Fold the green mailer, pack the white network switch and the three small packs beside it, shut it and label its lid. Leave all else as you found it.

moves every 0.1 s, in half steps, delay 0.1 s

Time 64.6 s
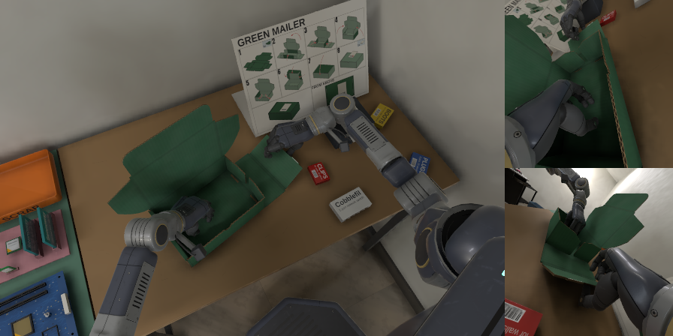C563 R514713370450585482420447470019t517523607i517571608m506543574r490540566l479539560e598685326 L464716321501600500448501414030t515475624i524430626m506429626r490460566l479461560e429660225

Lt498511501
hold
R500498498 Li499499501
R500496498 Li499500501
Li499501501
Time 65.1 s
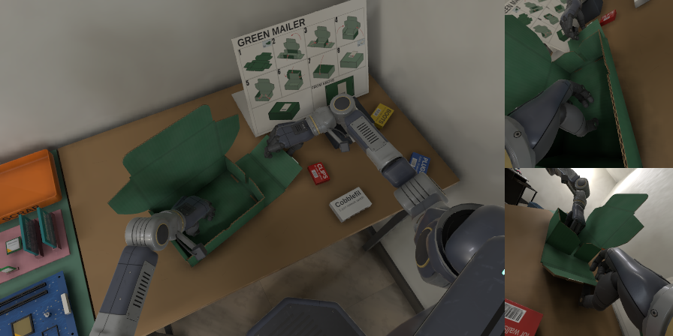C563 R514713370450585482420447470019t517523607i517571608m506543574r490540566l479539560e598685326 L464716321501600500448501415033t515476624i524428626m507430625r490460566l479461560e429660225

R500498498 Li500501500m499501500
Li500501500
Lt499508501i500502500
R497496496t500505500i500495500
R497490495502496498500 Lt499507501i500503499
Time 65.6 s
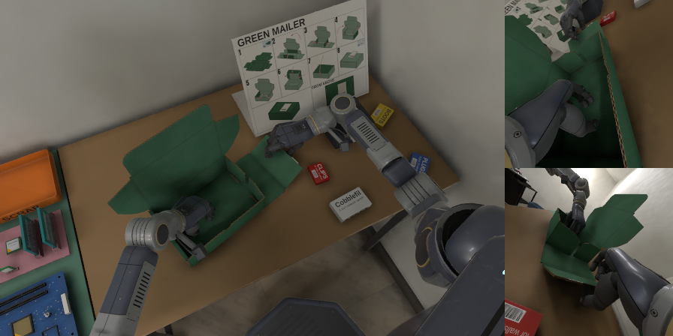C563 R514713370450585482420447470017t517524607i517570608m506543574r490540566l479539560e598685326 L464716321501600500448501414033t515477624i524428626m506431625r490460566l479461560e429660225

R496486493503494493500i501495500
R494482491503494493500t501500500i501495500 Lt499506501i500503499
R494482491503494493500t500497500i501495500e505486513
R494482493503494493500i500495500e503484514
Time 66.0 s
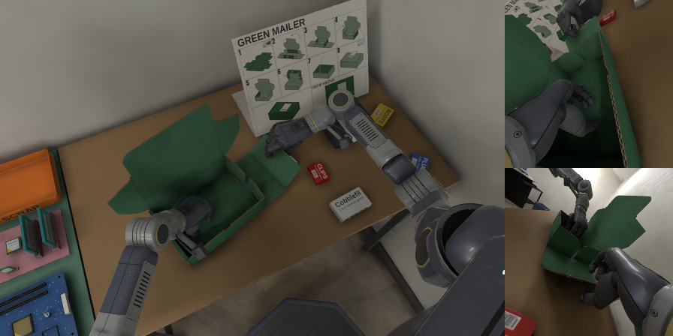C563 R513709369455587481420451466012t517526607i518563608m506543574r490540566l479539560e599682328 L464716321500600500448500414031t515476624i524431625m506431625r490460566l479461560e428660225

R494482493501496496500i500495500e500486512
R494482493501496496500i500495500e500488510 Lt499506501
R496484493503494493500t500500499i501495499
R496484491503494493500i501494499
